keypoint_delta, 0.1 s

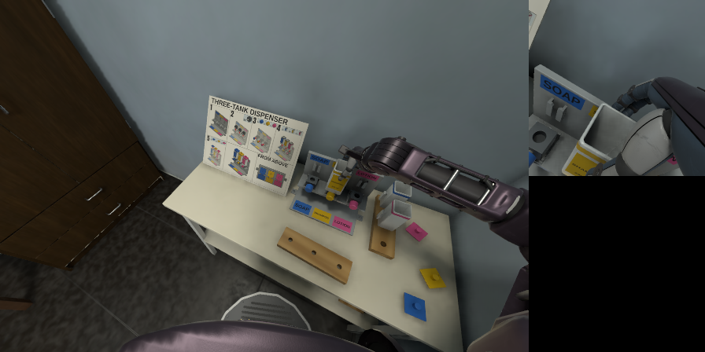R 244 444 374, -23 97 11, 45 0 89, 64, tips 12 0 105, 20 77 105, 5 77 105, -8 35 49, -18 33 45. Base. Head 7 52. Camera 668, 0 79 61, 100 0 0

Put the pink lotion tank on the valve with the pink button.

R500491501502499503498499495t500501500i500500500m500501500r500499503l500500502
